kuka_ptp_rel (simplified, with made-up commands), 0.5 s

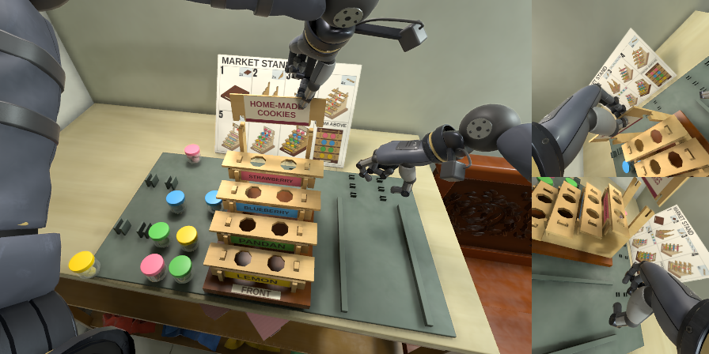R joints 86 34 -89 84 104 -55 -30, 581 -59 939, 0 0 -100, 26 97 0, 26, tips 16 19 107, 16 75 108, 6 43 74, -10 40 66, -21 39 60. L joints 129 23 -116 95 -93 83 -105, 574 132 1117, -6 23 -97, -97 -23 1, 0, tips 15 -39 124, 23 -52 126, 6 -53 125, -10 -43 55, -22 -42 51. Torso joints 662. Base. Head 22 46. Camera 126 30 1374, 64 26 -72, 38 -93 0

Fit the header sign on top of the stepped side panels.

R: PTP_REL {A1 -0.02, A2 -0.10, A3 0.00, A4 -0.17, A5 0.04, A6 -0.03, A7 -0.08}
L: PTP_REL {A1 -0.61, A2 0.16, A3 -0.49, A4 1.00, A5 -1.26, A6 -0.80, A7 0.76}
